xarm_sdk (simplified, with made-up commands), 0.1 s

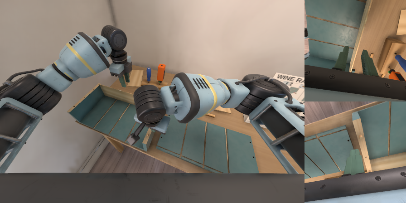R 369 -5 167, 15 -7 -99, 42 91 0, 0. L 601 142 221, 1 0 -100, 94 -35 1, 30. Base. Head 0 50. Camera 182 2 565, 64 0 -77, 0 -100 0
right.set_servo_cartesian([368.7, -4.7, 166.7, 179.9, 9.8, 155.5])
right.set_gripper_position(0)
left.set_servo_cartesian([601.3, 142.1, 221.1, 179.6, -0.2, 69.4])
left.set_gripper_position(234)
base.move(0.0, 0.0, 0.0)
head.move(0.1, 50.0)

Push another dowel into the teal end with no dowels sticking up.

right.set_servo_cartesian([370.3, -6.5, 165.9, 179.9, 9.6, 155.3])
left.set_servo_cartesian([602.8, 140.4, 220.4, 179.7, -0.3, 69.4])
base.move(13.4, -12.3, -5.0)
